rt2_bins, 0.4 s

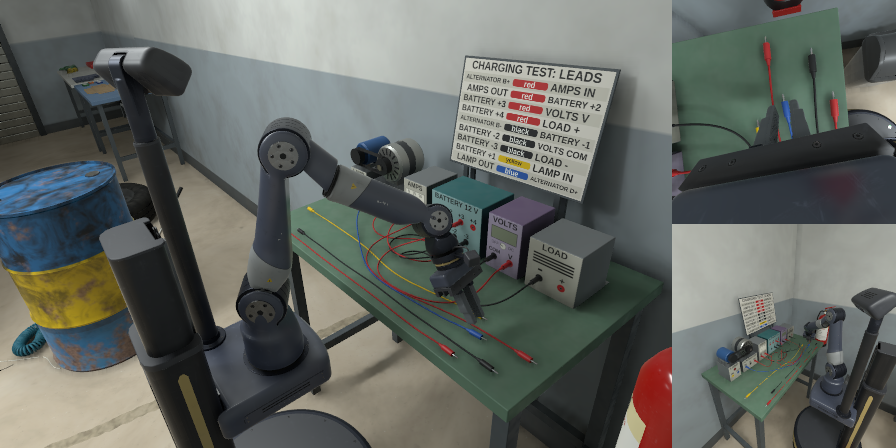R 395 -326 60, 8 -49 -87, -99 -16 0, 19. Base. Camera -215 -815 723, 45 75 -48, 82 -56 -10

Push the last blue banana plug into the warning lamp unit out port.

0 128 128 127 128 128 128 211 128 128 128
